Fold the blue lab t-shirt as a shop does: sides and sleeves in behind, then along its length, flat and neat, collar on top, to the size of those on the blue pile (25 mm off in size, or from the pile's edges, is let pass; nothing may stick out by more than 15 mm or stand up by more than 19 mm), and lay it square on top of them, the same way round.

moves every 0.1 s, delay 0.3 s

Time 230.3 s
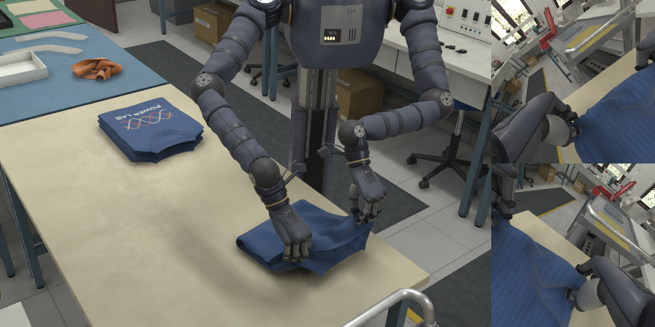C532 R534725503502599511562507422007t518538623i523559626m505560627r488551620l473553609e478652581 L576718528491599494451500587001t517463624i522445627m502448627r487452622l473451610e638670595

R495482505497501498500 L494480508498500498500
R495478505497501497500e481489507 L493477509498499498500
R494476506496500497500 L492476509498499498500
R493477506496500497500 L492476509498500498500e496493494
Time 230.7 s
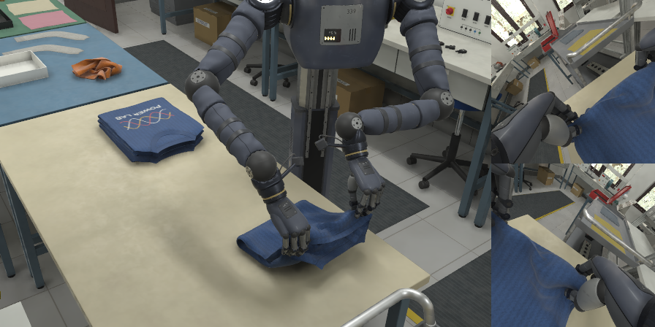C532 R532720504505600508562504421007t518538623i523559626m505560627r488551620l473553609e474650583 L575713530492599493451503587001t517463624i522445627m502448627r487452622l473451610e638669595

R493477506497501497500 L492475508498500498500e495491493
R494476507497501497500 L493476508498500498500
R494475507496501497500 L493476508498500498500
R492476507496501497500 L492475507498500498500
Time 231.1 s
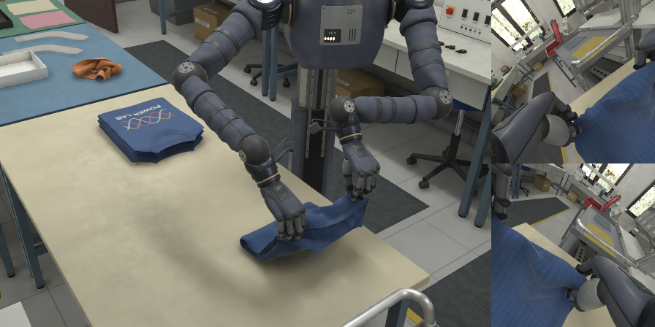C532 R530710506509600502561496421007t518539623i523559626m505560627r488551620l473553609e466646586 L572702534495599489451507587001t517463624i522445627m502448627r487452622l473451610e636667593

R491476508497501497500 L492476507498501498500
R491476508497502497500l500499500 L492476508497502498500
R492476508497502498500 L492476508497502498500
R492476509497502498500 L492477507498502498500e494489492
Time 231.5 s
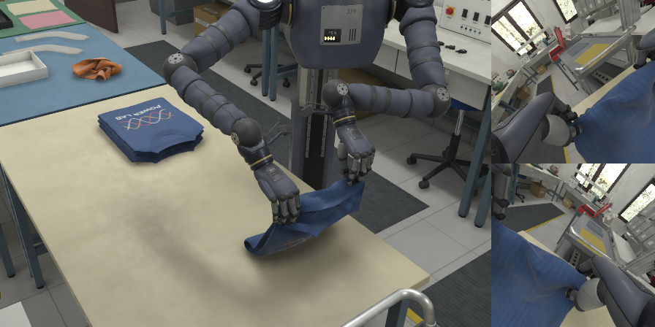C532 R527699509513599497560489420007t518539623i523560626m505560627r488551620l473553609e459642591 L568692537498599486451511587001t517463624i522445627m502448627r487452622l473451610e633664590

R491476509498502498500 L492477506497502499500
R490477508498502498500 L492476505497503499500e495485490
R490477508497503498500 L493476503497503498500e501466480
R490477509497503498500 L495477501498502498500e504459478
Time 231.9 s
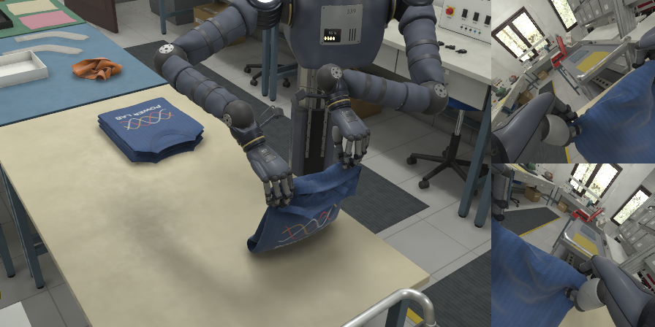C532 R523689513516598492557484419007t518539623i523560626m505561627r488551620l473552609e452638597 L565681540500598482454516588001t517463624i522445627m502448627r487452622l473451610e630661588

R490477509498504499500 L497477499498504498500e503470486
R490476508498506499500 L496477498498507499500e502481492
R490476508498508499500 L496477497498508499500
R490478508498508499500 L496477496498507499500
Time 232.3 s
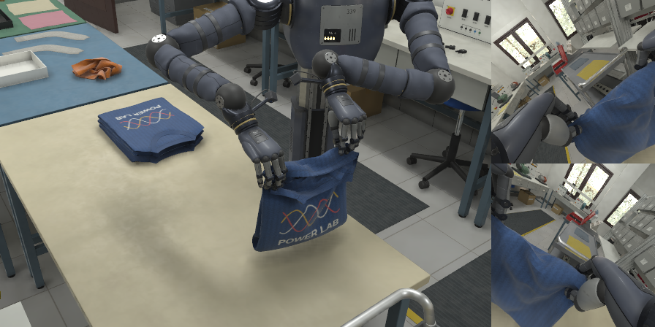C532 R519679516518597487553479418007t518539623i523560626m505561627r488551620l473552609e447633603 L562672541501597478458521588001t517463624i522445627m502448627r487452622l473451610e630649581

R491480507498507499500 L495480496498506500500
R492483506499505499500 L495484497499506500500
R494488504499504499500 L497488498499504499500
R496491503499503500500 L499491498499503500500
